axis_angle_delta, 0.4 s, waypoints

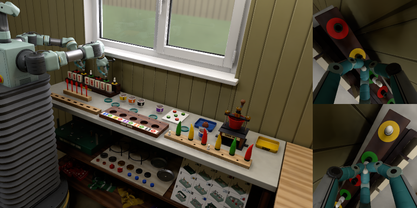R 710 -129 146, 33 -2 -94, -94 5 -33, 4, tips 0 -9 145, 10 6 145, -8 6 145. L 723 119 145, 47 -2 -88, 88 -5 47, 4, tips 0 7 145, 9 -6 145, -10 -6 145. Base. Camera -813 -1375 809, 81 41 -42, 48 -87 7

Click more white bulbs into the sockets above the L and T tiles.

right position: 0.6 0.0 -2.2; rotation: -0.01 1.00 0.00 7.3; gripper: 3.9; thumb: 0.1 2.9 -2.1; index: -3.7 -2.1 -3.8; middle: 3.7 -2.0 -3.8
left position: 0.6 0.1 -2.2; rotation: 0.06 1.00 0.01 9.2; gripper: 4.0; thumb: 0.0 -2.6 -1.9; index: -3.9 1.9 -3.8; middle: 3.9 2.1 -4.1
base: 0.0 0.0 0.0
